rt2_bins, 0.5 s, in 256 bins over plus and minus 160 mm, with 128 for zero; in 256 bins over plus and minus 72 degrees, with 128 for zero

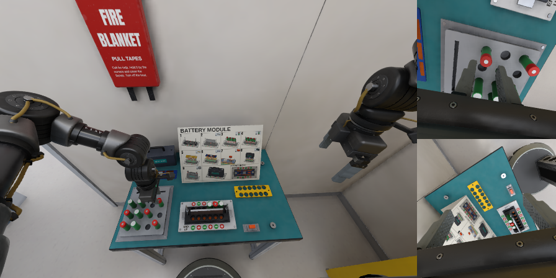R 374 -353 375, 0 0 -100, -96 28 0, 110. L 410 211 87, 0 0 -100, -100 -1 0, 32. Base. Head -2 45. Camera 132 -2 708, 71 -2 -70, -3 -100 0

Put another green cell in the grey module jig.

0 128 128 128 128 128 128 0 129 128 103 128 128 128 182 128 128 128 128 128
